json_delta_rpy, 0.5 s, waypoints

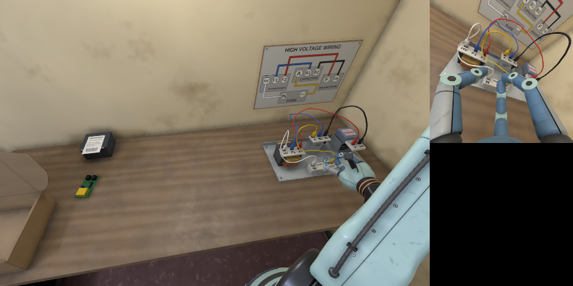R 180 -448 198, 78 -50 -36, -52 -85 6, 19, tips 0 -36 146, 7 4 147, -7 4 147. Base. Head -33 45. Camera 39 165 742, 59 -39 -71, -55 -83 0

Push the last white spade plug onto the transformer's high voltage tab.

{"arm": {"position": {"x": -2.4, "y": -1.2, "z": 0.6}, "rotation": {"roll": 0.0, "pitch": 0.1, "yaw": -0.1}, "grip": 0.19, "thumb": {"thumb_x": 0.0, "thumb_y": 1.0, "thumb_z": 0.0}, "index": {"index_x": 10.8, "index_y": 6.6, "index_z": -0.1}, "middle": {"middle_x": -10.7, "middle_y": 6.5, "middle_z": -0.1}}, "head": {"pan": 0.1, "tilt": 0.0}}
